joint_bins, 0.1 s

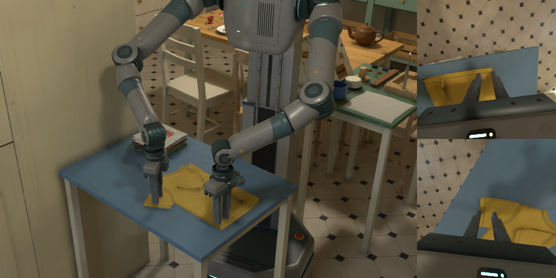R joints 62 23 -99 71 70 -64 -49, 629 -149 832, 0 0 -100, -97 -24 0, 32. L joints 63 18 -99 68 71 -64 -49, 635 112 835, 0 0 -100, 96 -27 0, 30. Torso joints 930. Base. Camera 1986 737 1977, -78 -39 -49, -45 89 1

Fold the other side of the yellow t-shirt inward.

127 128 128 127 128 129 128 63 127 128 128 127 128 129 127 60 128 128 128 128
